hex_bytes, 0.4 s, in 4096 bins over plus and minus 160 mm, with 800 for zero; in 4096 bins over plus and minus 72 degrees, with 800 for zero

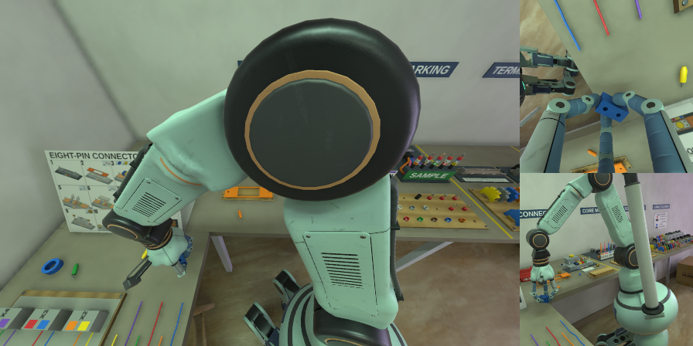R -228 531 173, 0 100 0, -56 0 83, 22, tips 0 -18 146, 17 9 146, -17 9 146. Base. Head -45 45. Camera 609, 0 71 71, 100 0 0

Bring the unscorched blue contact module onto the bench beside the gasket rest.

33F7D3805808801888F37800800800800800800800800800800800800800800
